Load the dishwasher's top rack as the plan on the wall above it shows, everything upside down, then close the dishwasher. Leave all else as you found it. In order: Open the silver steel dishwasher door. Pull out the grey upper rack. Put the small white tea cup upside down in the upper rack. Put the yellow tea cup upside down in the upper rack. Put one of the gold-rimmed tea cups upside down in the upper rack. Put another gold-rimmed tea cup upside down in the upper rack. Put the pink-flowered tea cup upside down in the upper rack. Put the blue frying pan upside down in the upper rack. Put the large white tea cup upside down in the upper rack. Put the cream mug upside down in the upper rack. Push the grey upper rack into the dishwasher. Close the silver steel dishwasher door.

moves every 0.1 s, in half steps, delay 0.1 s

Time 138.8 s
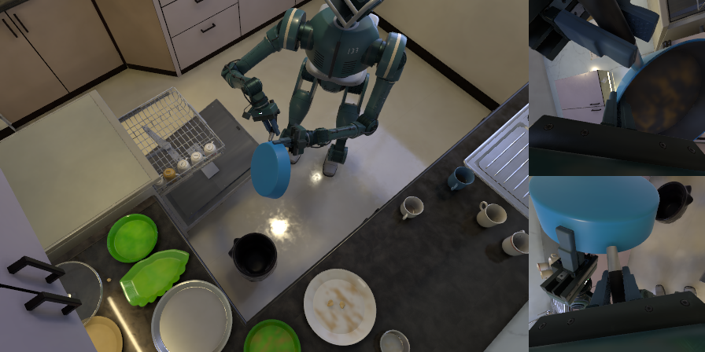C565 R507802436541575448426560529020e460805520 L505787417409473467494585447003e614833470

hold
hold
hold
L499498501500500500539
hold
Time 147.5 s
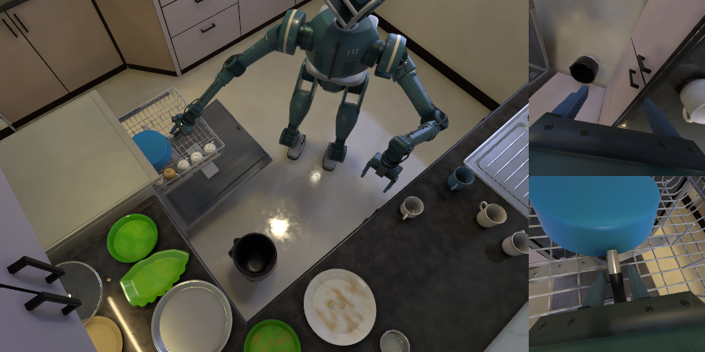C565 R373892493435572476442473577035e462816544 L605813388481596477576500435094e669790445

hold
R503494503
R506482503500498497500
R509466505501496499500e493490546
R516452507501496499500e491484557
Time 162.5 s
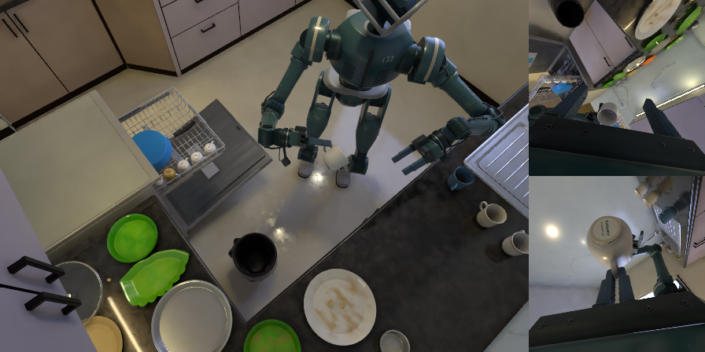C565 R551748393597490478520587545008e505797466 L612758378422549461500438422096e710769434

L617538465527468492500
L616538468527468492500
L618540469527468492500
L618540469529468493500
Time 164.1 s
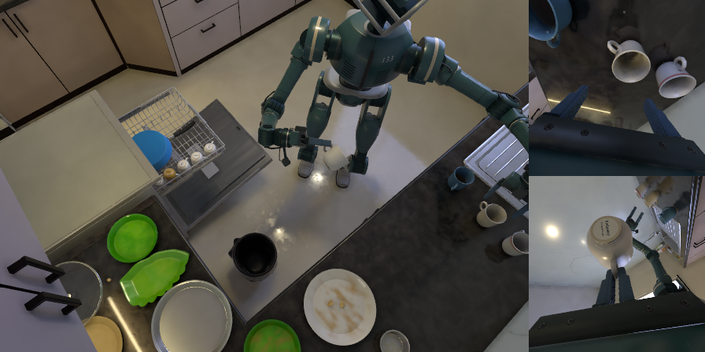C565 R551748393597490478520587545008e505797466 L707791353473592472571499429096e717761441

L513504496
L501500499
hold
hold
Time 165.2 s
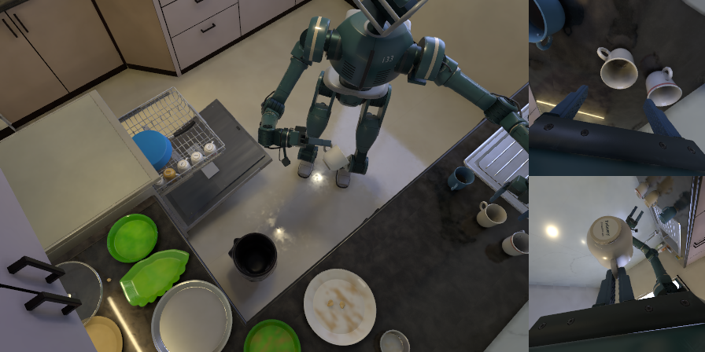C565 R551748393597490478520587545008e505797466 L712792352477594475574500433096e715761437

L500510500500494500500
L499522499500488500500
L497540497500482500500
L497552497497480500500e513510521
L499556499499484499500e510508518
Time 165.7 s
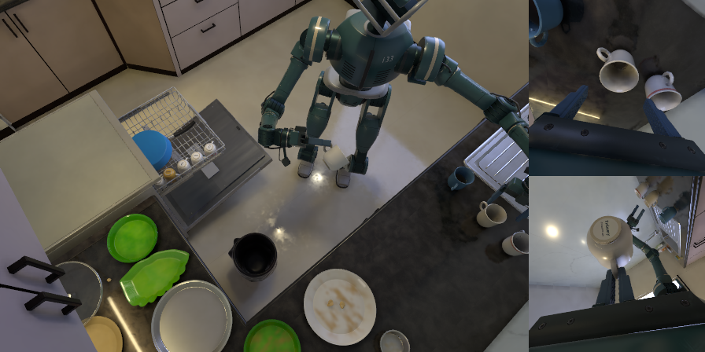C565 R551748393597490478520587545008e505797466 L711797351479594473579500439096e716762439

L500554500500488500500
L499550499
L499542499
L500530500
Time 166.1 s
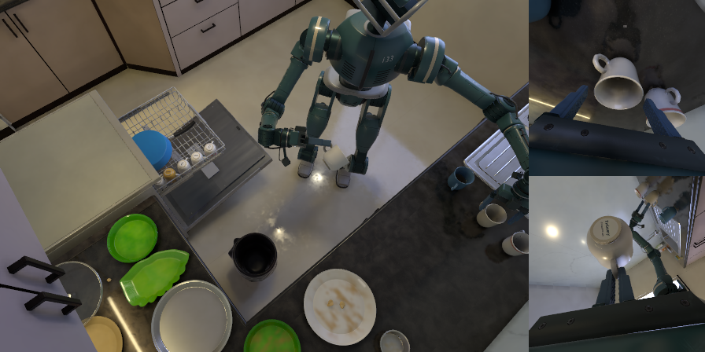C565 R551748393597490478520587545008e505797466 L711808351482594471584500446096e717765442

L500520500
hold
hold
L501500501500500500460
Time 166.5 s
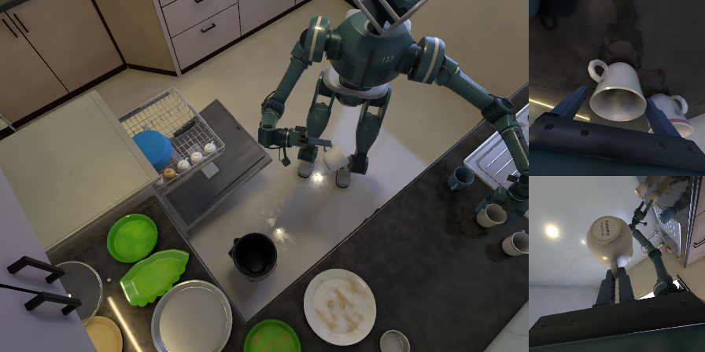C565 R551748393597490478520587545008e505797466 L711813351481594471584500446096e717766442

L501500501500500500460
L500500500500500500460
L500500500500500500460
L500500500500500500460
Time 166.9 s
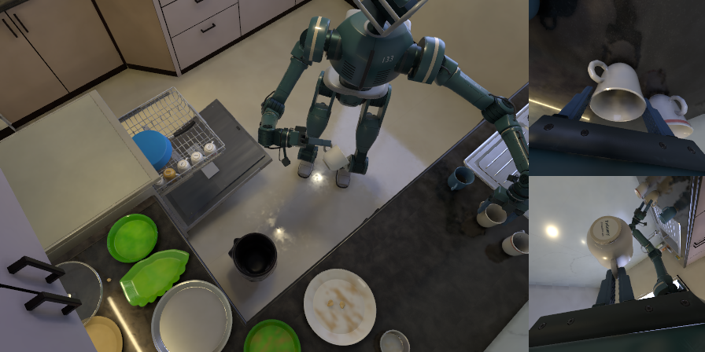C565 R551748393597490478520587545008e505797466 L711813351481594471584500446077e717766442

L500500500500500500490
L500500500500500500490
L500500500500500500490
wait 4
L500486500
L500468500
L500438500
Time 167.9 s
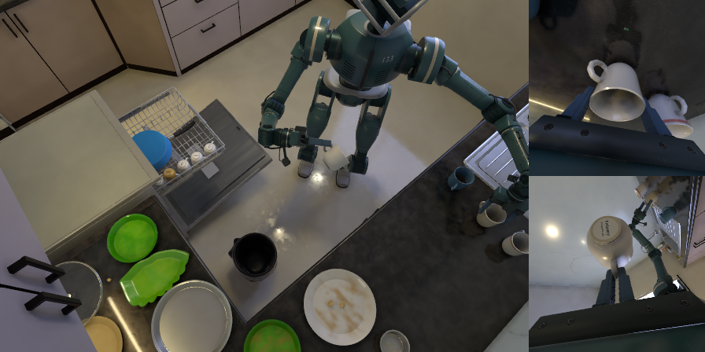C565 R551748393597490478520587545008e505797466 L711812351481594471584500446076e717766442

L500414500
L500402500
L496402501
L484410509500504500500
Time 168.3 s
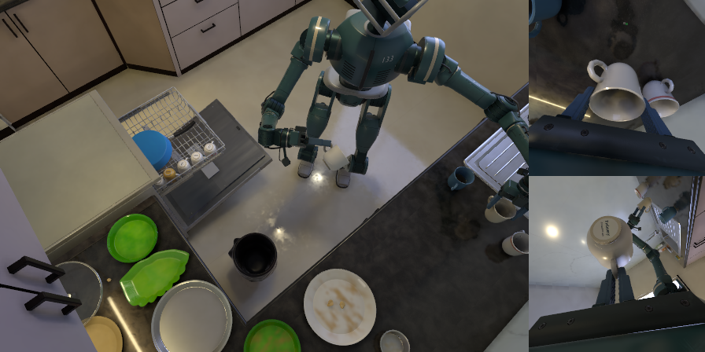C565 R551748393597490478520587545008e505797466 L711796351482594471584500446076e717762440

L468424521500508500500
L443446538500514500500
L418464552501520501500
L402478564501526501500e524490535
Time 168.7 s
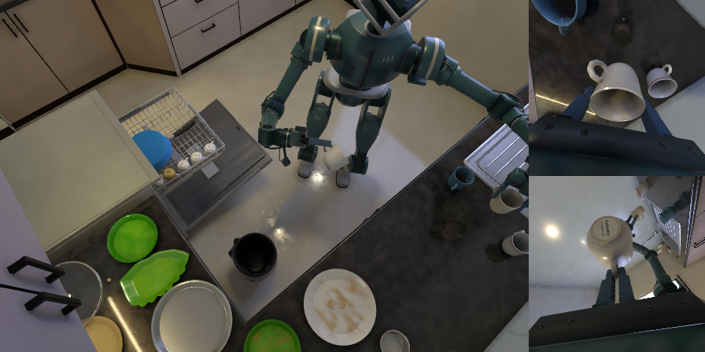C565 R551748393597490478520587545008e505797466 L704780355480594472581499441076e718758440

L394482568500528503500e522486534
L393484572501528501500
L391484573501528501500
L391486571501528501500
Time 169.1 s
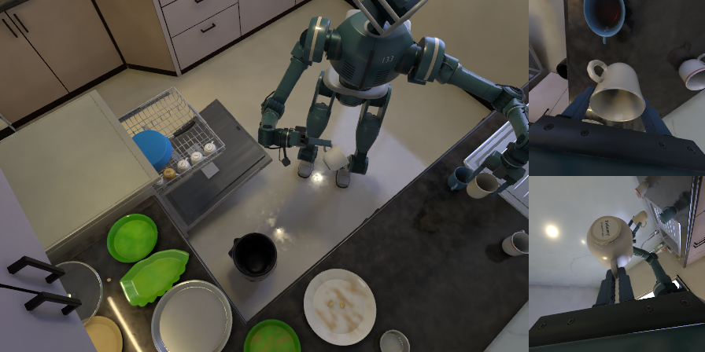C565 R551748393597490478520587545008e505797466 L683776370475594476568499427076e722756447

L390486572501528501500
L390484572501528501500
L391484571500528503500
L396484569500528503500
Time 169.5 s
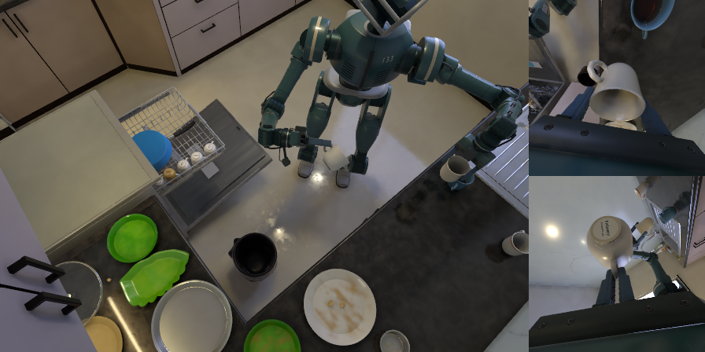C565 R551748393597490478520587545008e505797466 L658773387471594482550499414076e720758443

L404486564501526501500
L425488548501520501500
L449492533501514501500
L475496517
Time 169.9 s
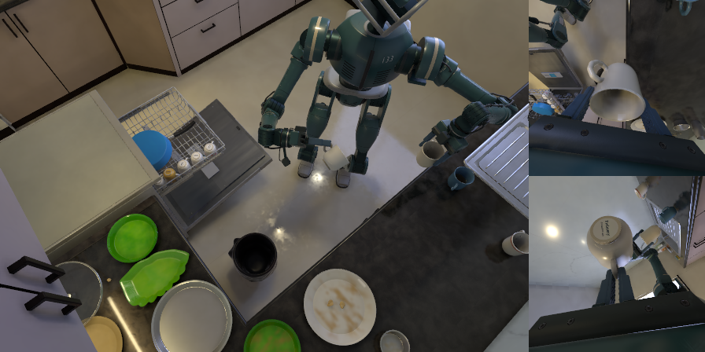C565 R551748393597490478520587545008e505797466 L642771398469594487537499407076e714761436

hold
hold
L500498500
Le505494503 E499500
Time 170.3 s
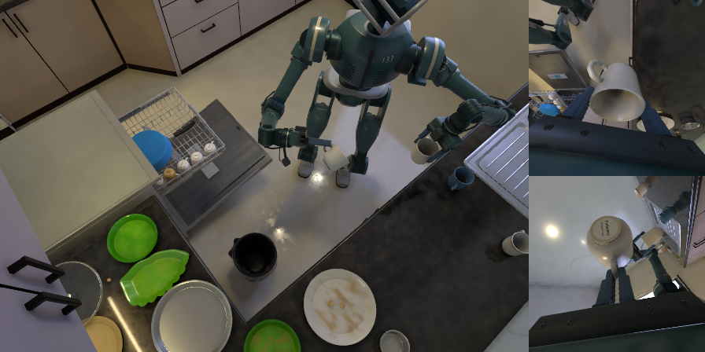C565 R551748393597490478520587545008e505797466 L639770400468594488534500406076e712761434

E488501
E467502
E439504
E410506
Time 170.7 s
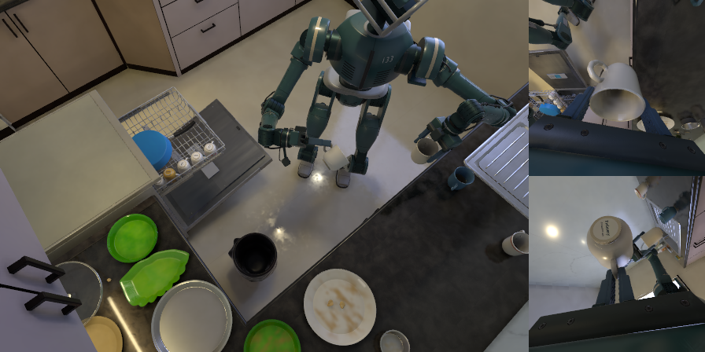C565 R551748393597490478520587545008e505797466 L639770400468594488534500406076e713760434

E383509
E361510
E343512
E332512
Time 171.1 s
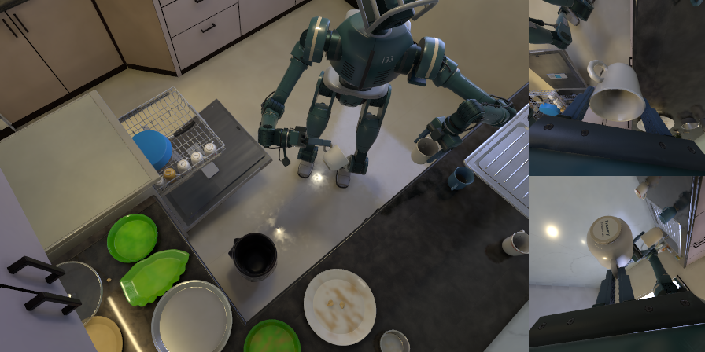C565 R551748393597490478520587545008e505797466 L639770400468594488534500406076e713760434

E328512
E330512
E339512
E354511
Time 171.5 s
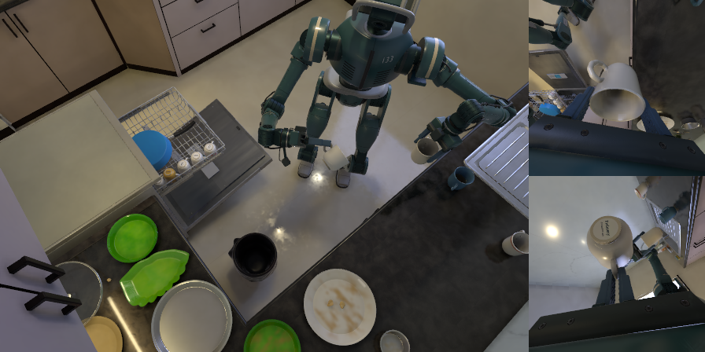C565 R551748393597490478520587545008e505797466 L639770400468594488534500406076e713760434

E375509
E401507
E431505
hold
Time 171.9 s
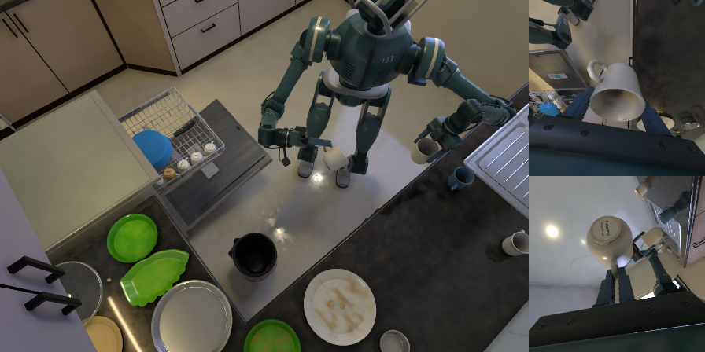C565 R551748393597490478520587545008e505797466 L639770400468594488534500406076e713760434

hold
hold
hold
hold
hold
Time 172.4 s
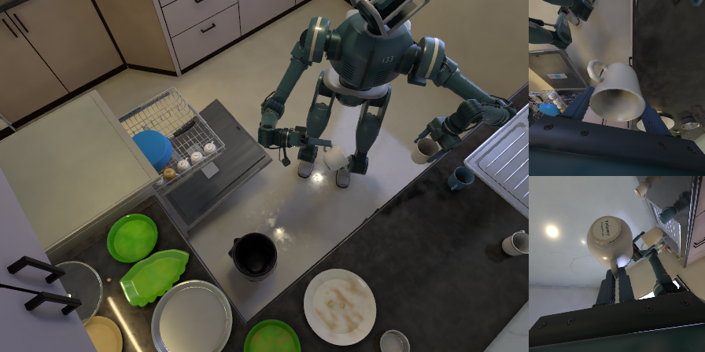C565 R551748393597490478520587545008e505797466 L639770400468594488534500406076e713760434

hold
B499499500
B498498500
B496495501
B493492502
B490488502
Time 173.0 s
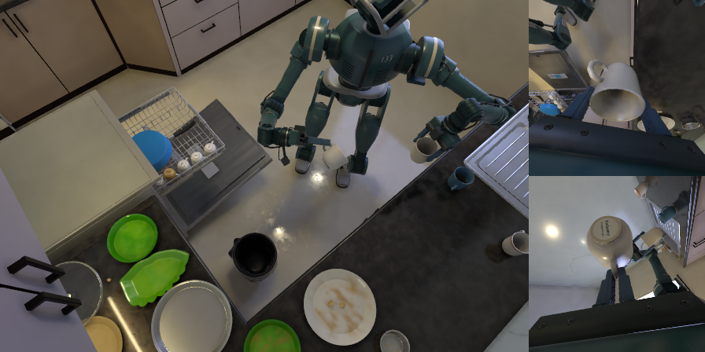C565 R551748394597490478520587546008e505797467 L638770402468594488534500406076e712760436

B487485502
B484483503
B482480504
B480477505
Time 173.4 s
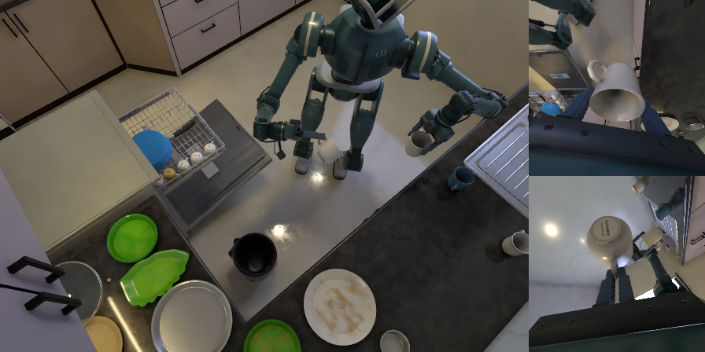C565 R546748401597490479519587546008e501797472 L634770409468594488535500406076e708760443

B478474505
B476472505
B473470505
B471468506
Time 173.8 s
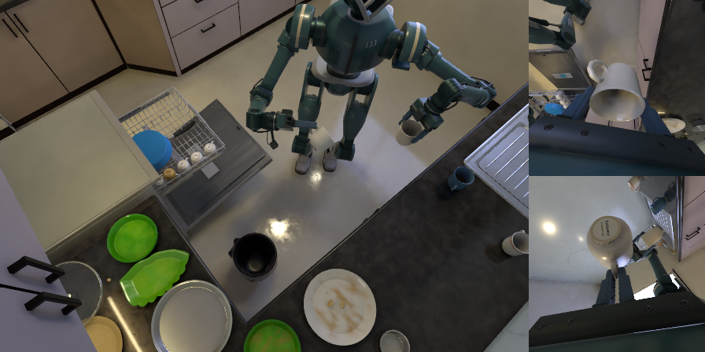C565 R539748415597490480519587546008e491797486 L626770424468594487537500407076e699760460

B470466506
B469464506
B468463507
B467461507
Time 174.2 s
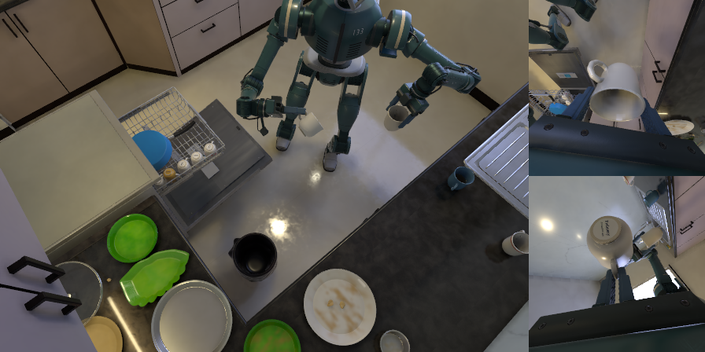C565 R529748430598490482518587546008e480797500 L616770441468594487538500408076e689760479

B466460507
B465460507
B464460508
B464459508
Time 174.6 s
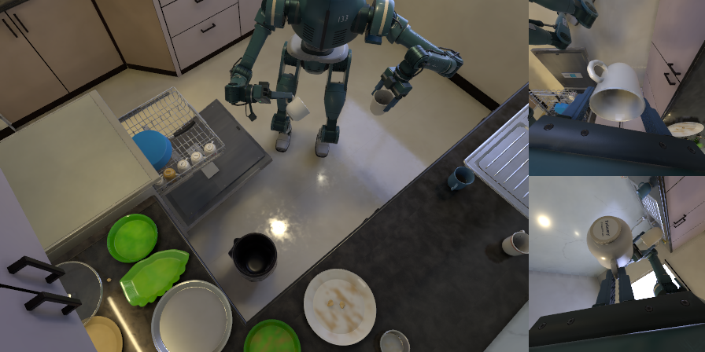C565 R519748445598490484517587547008e471797512 L606770458468594486540500408076e680760494

B464459507
B465460507
B466461507
B466461507
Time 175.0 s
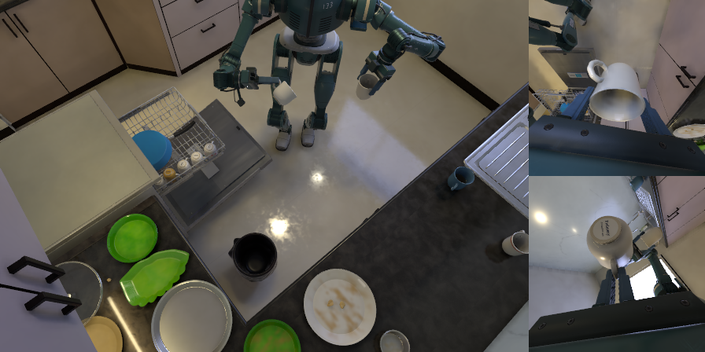C565 R507748464598490486516587547008e455797532 L593770479469594485542500409076e664760520

B467462507
B468464507
B470465506
B471467506
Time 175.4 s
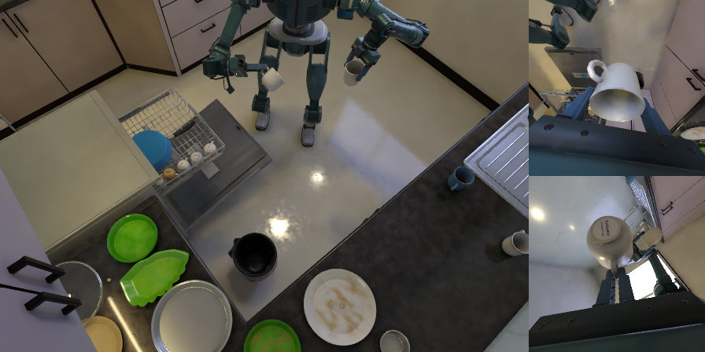C565 R496748480599490488515587547008e442797547 L582770496469594485544500410076e652760538

B473469506
B475471505
B477473505
B479476504
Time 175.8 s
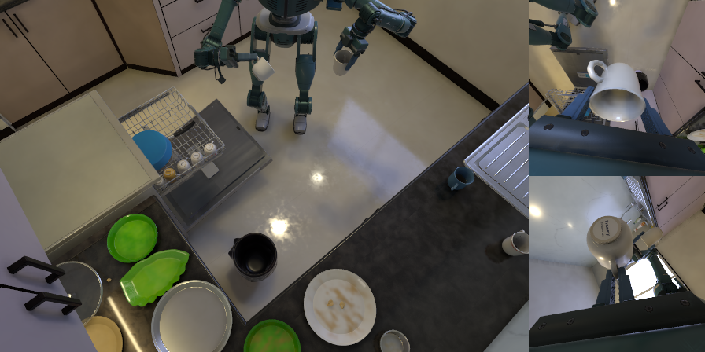C565 R488748490599490490514587547008e435797555 L574770508469594484545500411076e645760549

B481479504
B483482503
B486485503
B489488502
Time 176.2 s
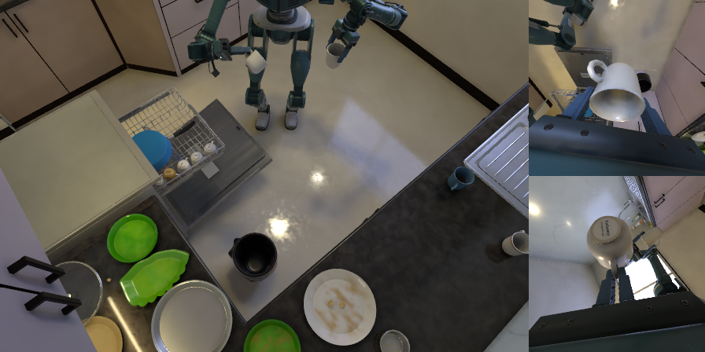C565 R482748499599490491514587548008e427797564 L568770518470594484546500411076e637760560

B492490502
B495493501
hold
hold
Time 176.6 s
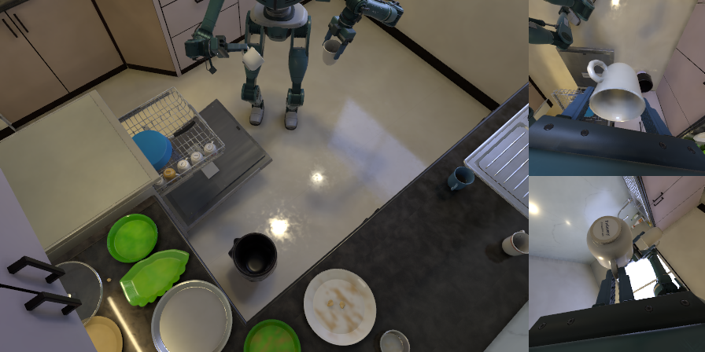C565 R479748502599490491513587548008e424797567 L565770521470594484547500412076e634760565

hold
hold
hold
R500500500
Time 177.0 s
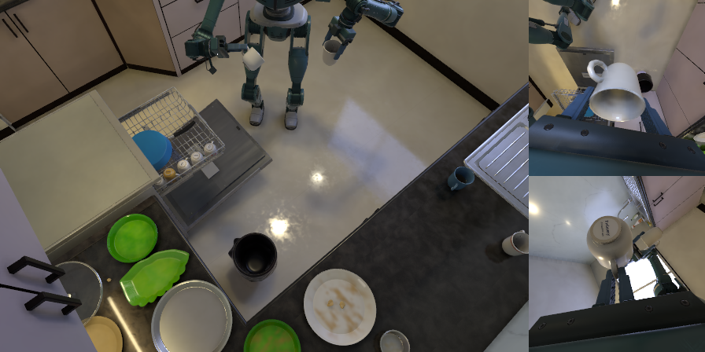C565 R479748502599490491513587548008e424797568 L565770521470594484547500412076e634760565

R500506500 L500504500
R500514500e500514500 L500512500e500514500
R500522500e498524499 L500522500e500526500
R500530500e500532497 L500530500e498534499
